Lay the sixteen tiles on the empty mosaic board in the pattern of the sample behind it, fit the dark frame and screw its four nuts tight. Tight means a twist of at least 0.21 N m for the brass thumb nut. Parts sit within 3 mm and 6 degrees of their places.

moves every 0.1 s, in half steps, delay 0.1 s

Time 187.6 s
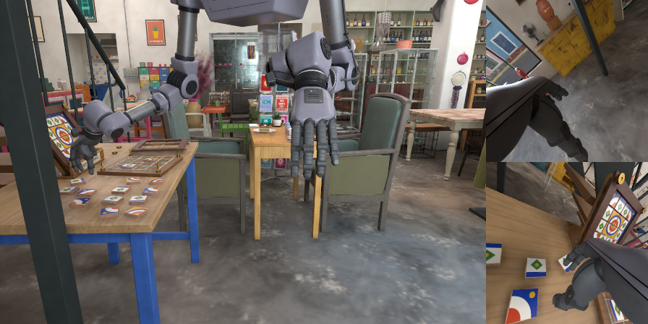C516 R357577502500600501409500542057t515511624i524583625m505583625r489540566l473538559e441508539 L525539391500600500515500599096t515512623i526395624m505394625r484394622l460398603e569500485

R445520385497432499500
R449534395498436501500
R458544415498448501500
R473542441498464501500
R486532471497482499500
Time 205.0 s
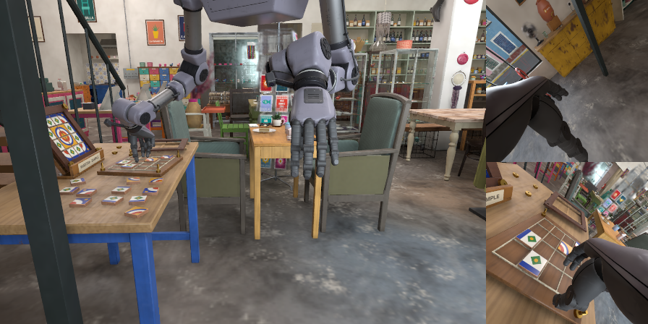C516 R396577544500600500514500599057t515510624i524582625m505582625r489540566l473538559e452501562 L525539390500600500515500599096t515512623i526395624m505394625r484394622l460398603e569500485

R494504369
R496510368
R496522375500498500500
R496534382
R496540411
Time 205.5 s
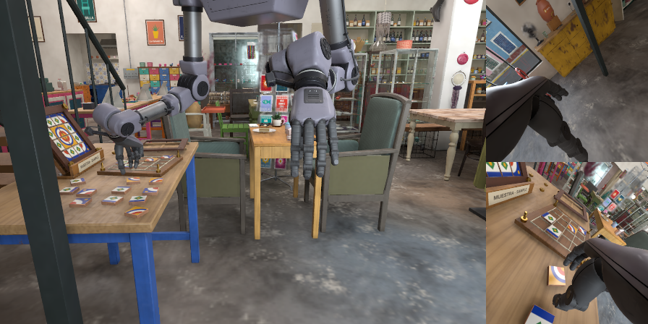C516 R394580511501600500513500599057t515510624i524582625m505582625r489540566l473538559e453510529 L525539390500600500515500599096t515512623i526395624m505394625r484394622l460398603e569500485

R498542436
R499532467
R499518488
R500508500
hold
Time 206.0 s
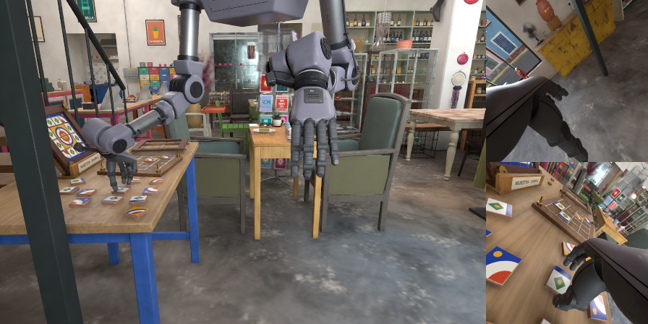C516 R394588499501600500513499599057t515510624i524582625m505582625r489540566l473538559e451511519 L525539390500600500515500599096t515512623i526395624m505394625r484394622l460398603e569500485

hold
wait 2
R498510501t500504500i500496500m500497500
R499520503t500507500i499493500m500493500
R499516503t500510500i499490500m500490500
R500506500t500511500i499493500m500490500
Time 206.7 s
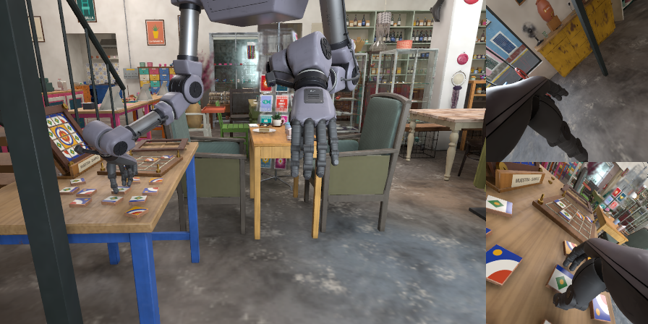C516 R394591500500600500513500599048t515515624i523578625m505578625r489540566l473538559e450510518 L525539390500600500515500599096t515512623i526395624m505394625r484394622l460398603e569500485

R500502500498498501500t501503500i500499500m500500499
Rt501509499i500498500m500499499r500500497l500500498
R500502500500500500500t502514497i500495499m500496498
R501500502r500500497l500500497
R502490513t501515498i499491499m500492499r500500497
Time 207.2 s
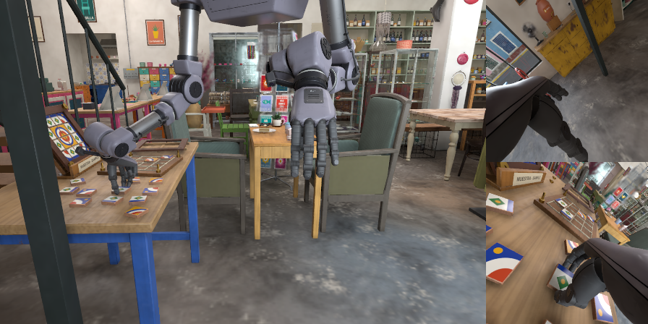C516 R394591499500600500512500599044t515518624i523576625m505577625r489540563l473538557e451510518 L525539390500600500515500599096t515512623i526395624m505394625r484394622l460398603e569500485

R502478532t501514498r500500497l500500498
R502460561498500501500l500500498
R503442592r500500497l500500498
R506430616497500499500
R506426631496500501500r500501497l500501498
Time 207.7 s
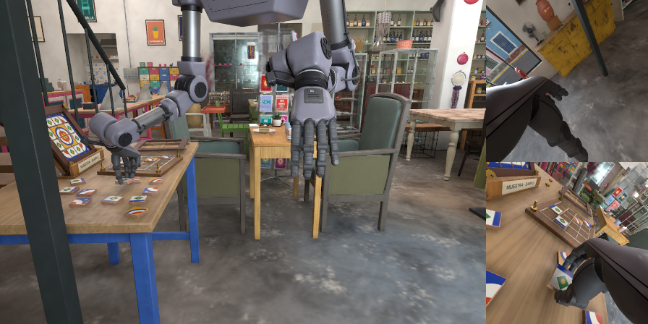C516 R395582514499600499513501599043t515517624i523575626m505576625r489540559l473538554e454509539 L525539390500600500515500599096t515512623i526395624m505394625r484394622l460398603e569500485

R506428638496500501500
R505438636497502499500
R506456638497502499500r500501499l500501498
R506476638494500499500
R507502637494500499500
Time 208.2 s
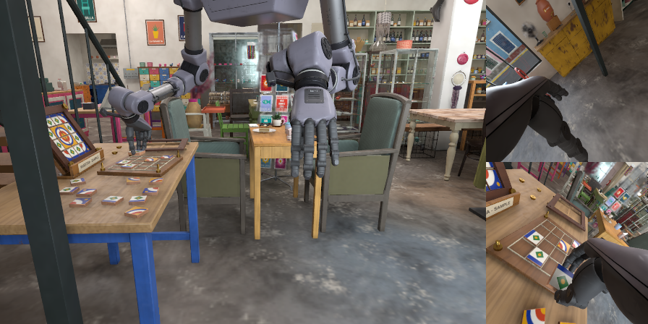C516 R396567549499600495513505599043t515517624i523575626m505576625r488542557l472539552e446485583 L525539390500600500515500599096t515512623i526395624m505394625r484394622l460398603e569500485

R507522633r500501499l500501499
R507544633497502499500
R507558633496502501500
R506560616496500501500
R507554597
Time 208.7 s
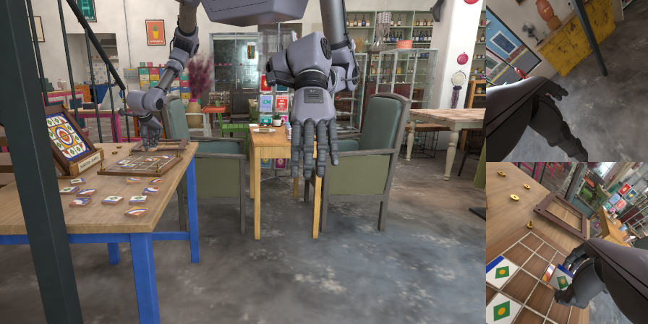C516 R398576583499600491514509599043t515517624i523575626m505576625r488543556l472540550e441467596 L525539390500600500515500599096t515512623i526395624m505394625r484394622l460398603e569500485

R504536560
R502522535500500500500
R500508514
R501502504
hold
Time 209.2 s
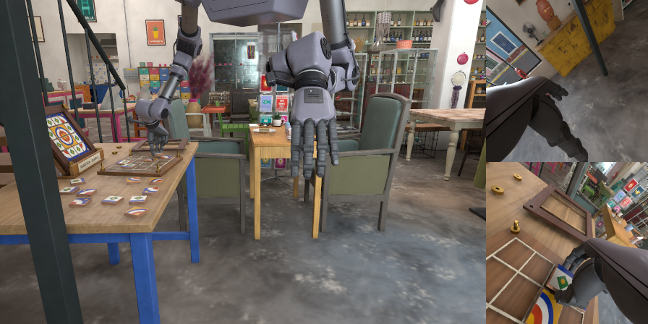C516 R398583595499600490514510599043t515517624i523575626m505576625r488543556l472540550e443469595 L525539390500600500515500599096t515512623i526395624m505394625r484394622l460398603e569500485

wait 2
R500510500t500508499i500496499m500496499
R500518500t499500500i500499500m500499500
R502516499t500499500i500501500m500501500
R502508499i500501500
Rt501500500i500501500m500501500
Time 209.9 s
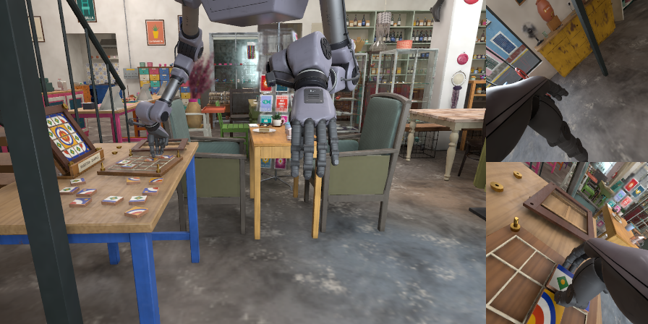C516 R398586595499600490514510599046t514515624i523576626m505577626r488543556l472540550e444472593 L525539390500600500515500599096t515512623i526395624m505394625r484394622l460398603e569500485

R501502497500498500500t501500500i500502500m500501500
R499496496t501496500i501505500m500505500r500500501
R501486490500492500500t501493500i501506500m500506500r500498505l500499504
R504470473500478500500t500495500r500499505
R508458454503460501500t500498500r500499505l500499504
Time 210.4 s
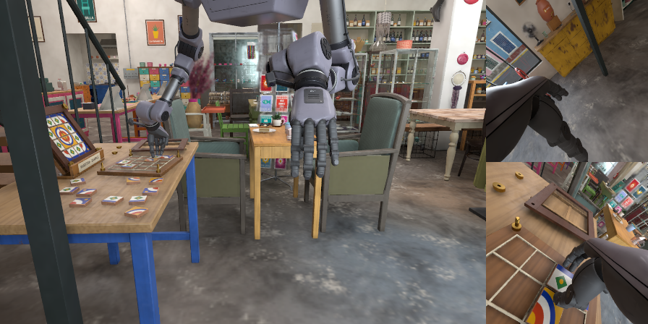C516 R398584593499600490509510599056t515511624i524582626m505582625r488541558l472540552e445469595 L525539390500600500515500599096t515512623i526395624m505394625r484394622l460398603e569500485

R509462427503440501500t500501500r500499505l500499504
R513470405501424502500r500499505l500499504
R516482391500412500500l500499504
R517494388501410502500
R514500385502406503500r500500501
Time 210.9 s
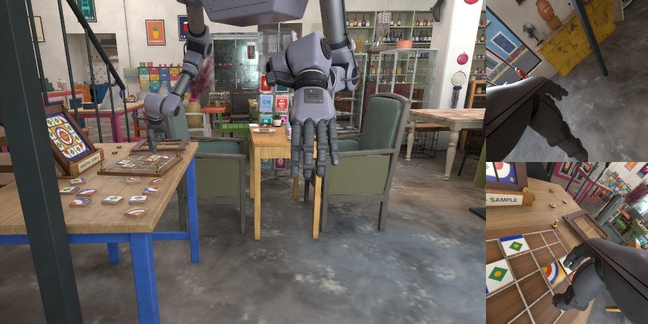C516 R402576572505600493451508587057t515511624i524583626m505583625r489540565l473538559e459473594 L525539391500600500515500599096t515512623i526395624m505394625r484394622l460398603e569500485

R516502384502406503500
R517500385501406502500
R515500386499408503500
R517500388498408504500
R517502385497406502500
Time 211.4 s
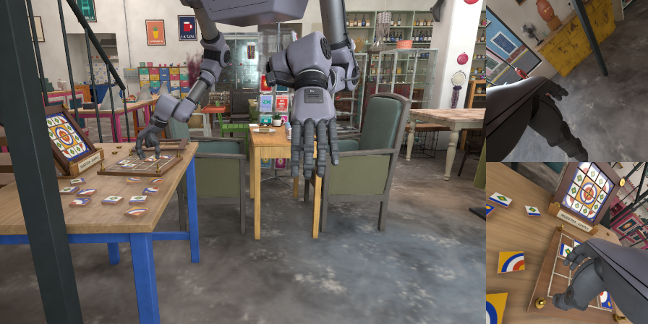C516 R406576543506600500403505524057t515511624i524583626m505583625r489540566l473538559e475481585 L525539391500600500515500599096t515512623i526395624m505394625r484394622l460398603e569500485

R517500385498406501500
R515500386497408502500
R514500392497412502500
R513500400497418502500
R513502405497422502500
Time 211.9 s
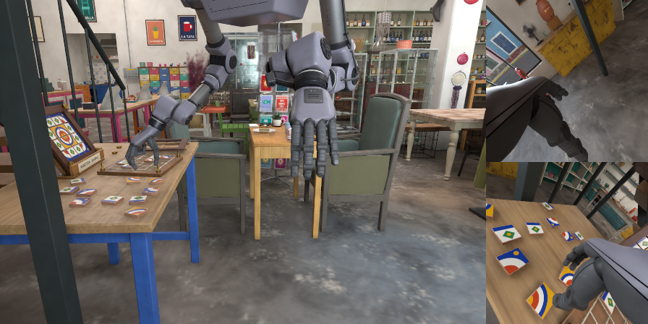C516 R410576515503600503416504447057t515511624i524583626m505583625r489540566l473538559e479488576 L525539390500600500515500599096t515512623i526395624m505394625r484394622l460398603e569500485

R514506406497420499500
R514516399497416499500
R514528392496412501500
R514540395494416499500
R513544407496424498500
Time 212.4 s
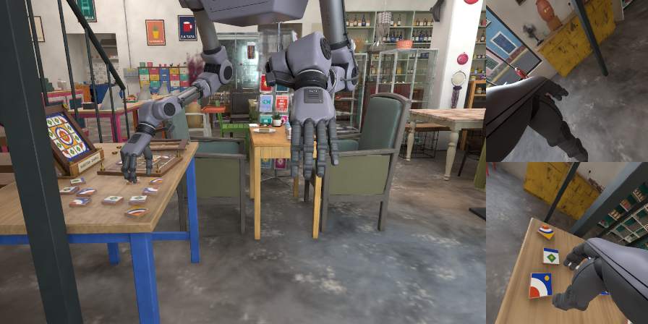C516 R414581490499600502472502404057t515511624i524583626m505583625r489540566l473538559e471500562 L525539390500600500515500599096t515512623i526395624m505394625r484394622l460398603e569500485

R509538427496440498500
R508526454496462498500
R505514475499480498500
R502506492499492498500
hold
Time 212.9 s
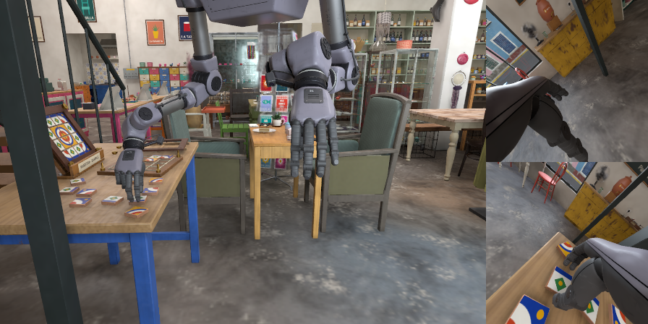C516 R416588477499600500510500401057t515511624i524583626m505583625r489540566l473538559e464506550 L525539391500600500515500599096t515512623i526395624m505394625r484394622l460398603e569500485

hold
hold
hold
R500512500t500503500i500498500m500497500
R500520500t500506500i499494500m500494500
R499518498t500510500i499491500m500490500
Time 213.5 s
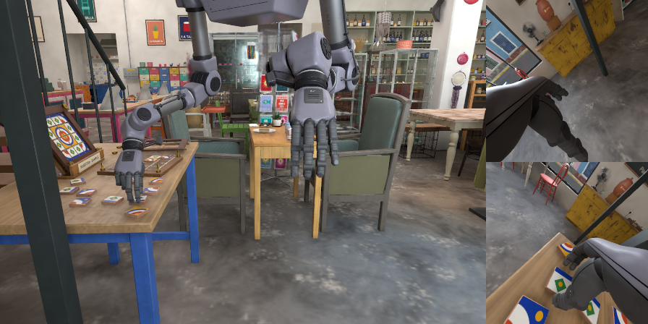C516 R416590477500600500511500401055t515512624i524582626m505582625r489540566l473538559e463506549 L525539391500600500515500599096t515512623i526395624m505394625r484394622l460398603e569500485

Rt500511500i499489500m500489500
Rt500498500i499495500m500498500
Rt500503499i500498499m500499499
Rt500510498i500497499m500497498r500500498l500500498
Rt501517497i500495499m500494498r500500497
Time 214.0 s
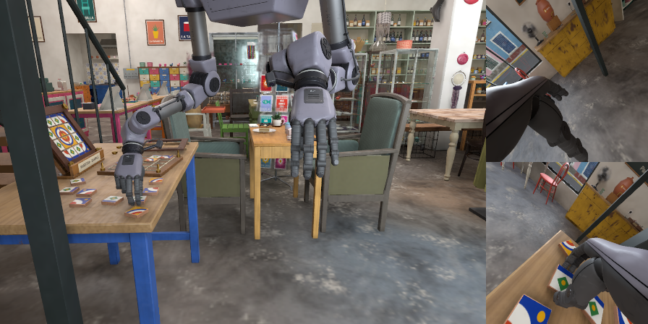C516 R415591477500600500511500401045t515516624i523575625m505576625r489540566l473538559e463506549 L525539391500600500515500599096t515512623i526395624m505394625r484394622l460398603e569500485

R501494504500498500500i500494499l500500497
R499484510500494500500t501515498i499492499m500492498r500500497
R498466533503488501500r500500497l500500498
R496452558503478501500l500500498
R495444593503466501500r500500497l500500498
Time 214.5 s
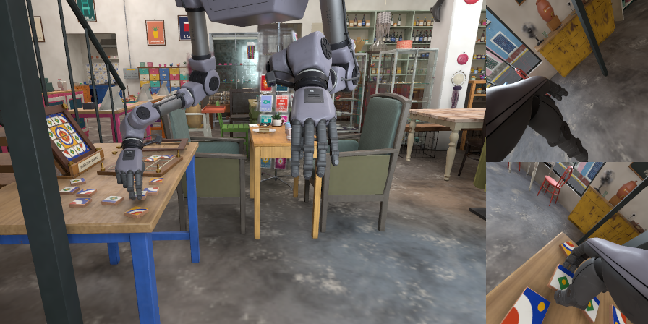C516 R415585483499600501519501402043t515517624i523575626m505575625r489540561l473538555e461503557 L525539390500600500515500599096t515512623i526395624m505394625r484394622l460398603e569500485

R494446617503458501500
R494454631503452501500r500501497l500501498
R493466637504448499500
R493480637504448499500
R493492637503448501500t502515498r500501498l500501498
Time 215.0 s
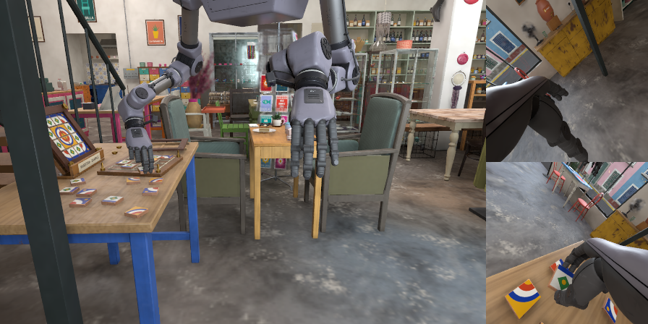C516 R413575515497600503557504418043t515517624i523575626m505575625r488541557l473539553e439481585 L525539391500600500515500599096t515512623i526395624m505394625r484394622l460398603e569500485

R493500637503450501500
R491500638503450501500
R492500635504450502500
R493502634504450502500
R496512638504450502500
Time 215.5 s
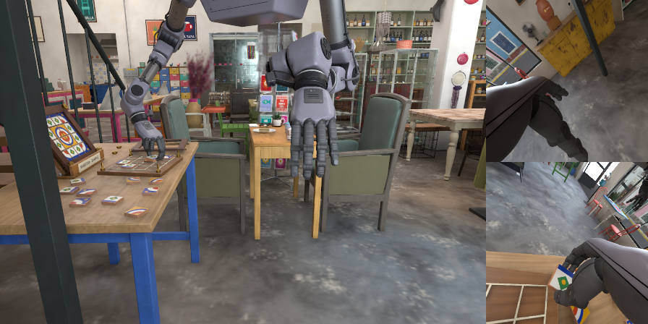C516 R412575550493600503587507451043t515517624i523575626m505575625r488542556l472540551e422459593 L525539390500600500515500599096t515512623i526395624m505394625r484394622l460398603e569500485

R493524634502450503500
R496534616501456502500
R497538596501464502500
R499532563501476502500
R500518536503486501500
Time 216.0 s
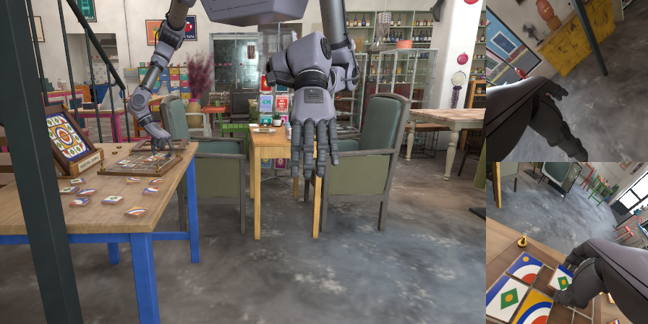C516 R410582577491600501598509484043t516517624i523575626m505575625r488542556l472540551e426462594 L525539391500600500515500599096t515512623i526395624m505394625r484394622l460398603e569500485

R500508514
R498504504501498502500
R500502500501500502500
hold
hold
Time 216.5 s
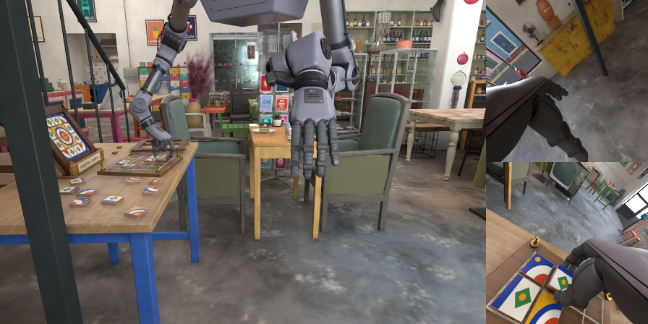C516 R410583579490600501599510487043t515517624i523575626m505575625r488542556l472540551e428463594 L525539390500600500515500599096t515512623i526395624m505394625r484394622l460398603e569500485

hold
R498510501t500508499i500496499m500496499
R499518503t500501500i500499500m500499500
R498516501t500499500i500501500m500501500
R501506502i500501500
R498502501t500499500i500501500m500501500
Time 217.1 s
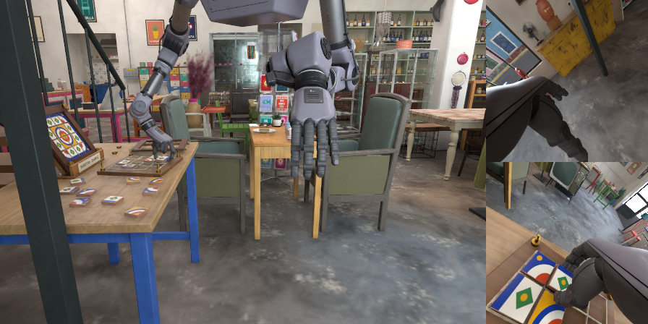C516 R410586579490599501599510487046t515515624i523576626m505576625r488542556l472540551e429466592 L525539391500600500515500599096t515512623i526395624m505394625r484394622l460398603e569500485

R499502498i500501500m500501500
R498496487t501495500i500505500m500505500r500500501
R493486468499500498500t500493500i501506500m500506500r500499505l500499504
R489470437t500495500l501498505
R486458411501502497500t500499500r500499505l501498506
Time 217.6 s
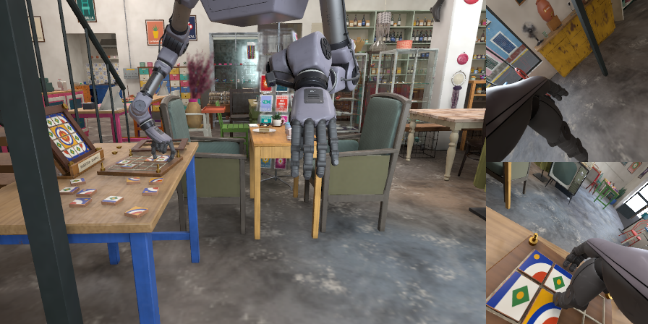C516 R409584575490600501599510487057t515510624i524582626m505582625r488541559l473539553e427465593 L525539391500600500515500599096t515512623i526395624m505394625r484394622l460398603e569500485

R484460386499502496500t500501500r500499505l500499505
R482470372499504496500r500499505
R479484365498504497500
R480494362498504497500l500500501
R480498359499502496500
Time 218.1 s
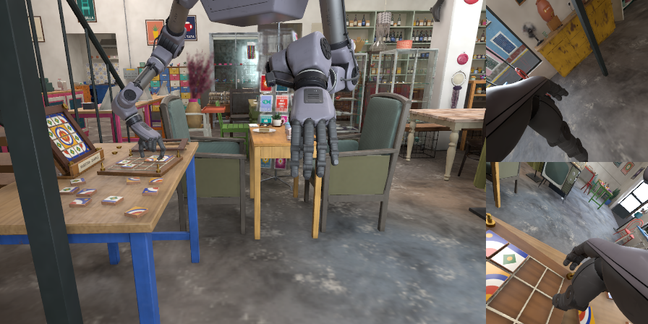C516 R405576545493600501598507484058t515510624i524583626m505583625r489540565l473538559e427476585 L525539391500600500515500599096t515512623i526395624m505394625r484394622l460398603e569500485

R481500364499502496500
R481500364499502496500
R481502364499504496500
R481506364
R479512365499504498500
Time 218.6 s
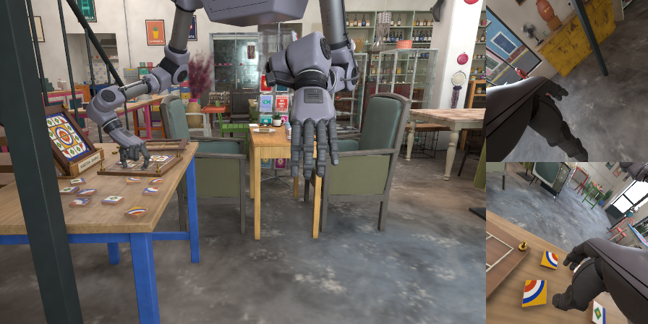C516 R400576509498600501598502482058t515510624i524583626m505583625r489540566l473538559e432500556 L525539390500600500515500599096t515512623i526395624m505394625r484394622l460398603e569500485

R479526367499502498500
R482538382501502497500
R488546407
R492544433500502500500
R497532466
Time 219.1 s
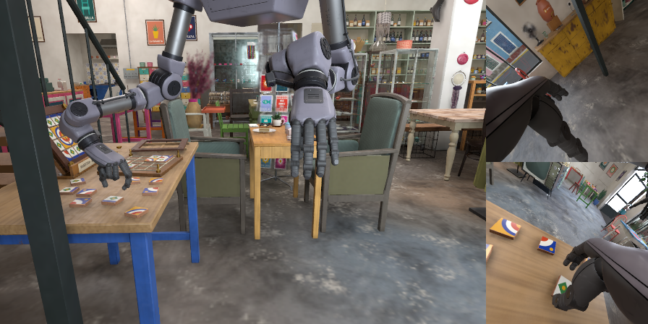C516 R396585480500600501598500480058t515510624i524583626m505583625r489540566l473538559e430507522 L525539390500600500515500599096t515512623i526395624m505394625r484394622l460398603e569500485

R498518487498500501500
hold
hold
hold
hold
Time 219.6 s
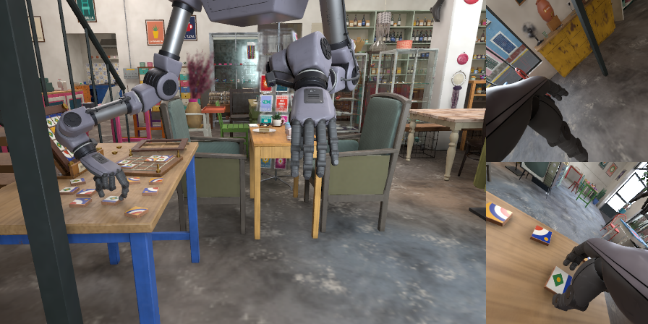C516 R396588477500600500598500480058t515510624i524583626m505583625r489540566l473538559e430506519 L525539390500600500515500599096t515512623i526395624m505394625r484394622l460398603e569500485

hold
hold
R500512500t500502500i500499500m500498500
R500522500t500506500i500495500m500495500
R502516499t500509500i499492500m500491500
R502506499t500511500i499489500m500489500
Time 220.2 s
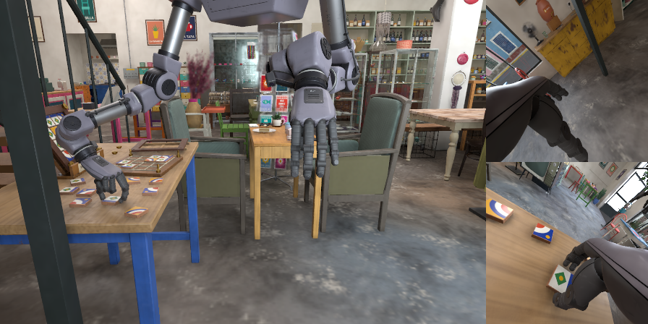C516 R396591477500600500598500480049t515515624i523579626m505578625r489540566l473538559e429506518 L525539390500600500515500599096t515512623i526395624m505394625r484394622l460398603e569500485

Rt500501500i500499500m500499500
Rt500506499i500499499m500498499r500500499l500500499
Rt501512498i500497499m500497498r500500497l500500497
R499500503t501515498i500494499m500494498
R499494513t501513498r500500497
R498484530t501514498i499492499m500492498r500500497l500500498
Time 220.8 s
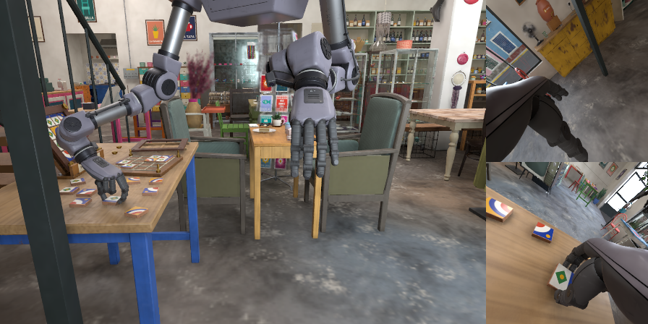C516 R396591477500600500598500480044t515518624i523577625m505577625r489540563l473538557e429506519 L525539390500600500515500599096t515512623i526395624m505394625r484394622l460398603e569500485

R498470559501500502500l500500498
R498460588502498503500r500500497l500500498
R499460614501496504500r500501497l500500498
R498466626501496504500
R497480632501496504500r500501498l500501498
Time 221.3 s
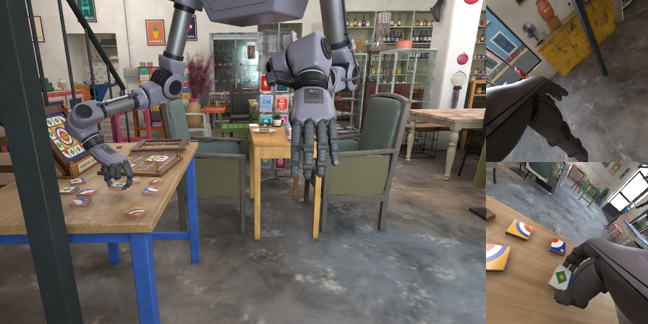C516 R395583497497600500598503481043t515518624i523576625m505576625r488541558l473538554e431503545 L525539390500600500515500599096t515512623i526395624m505394625r484394622l460398603e569500485

R496490635
R497498632499498503500r500501498l500501498
R497500632501496504500
R497500632501496504500
R497500629501496504500r500501500l500501499
